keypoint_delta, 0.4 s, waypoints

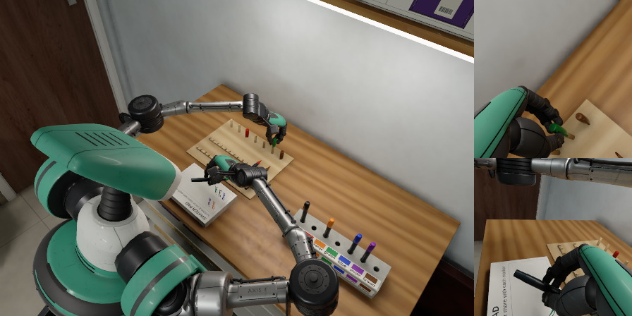R -72 868 678, -47 88 5, -19 -16 97, 8, tips 15 36 125, 24 58 126, 6 59 125, -10 42 56, -22 41 51. L 147 890 871, -1 100 0, -84 -1 -55, 6, tips 15 -36 124, 24 -59 126, 6 -56 125, -10 -40 58, -21 -40 53. Base. Camera 970, 1 75 66, 100 -2 0

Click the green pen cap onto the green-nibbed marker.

R551475422600518570596514552t503516495i497490497m499493497r499501499l500500500 L516459425502500507494501496t501493498i499505498m500502499r499498498l500499499 B500500500
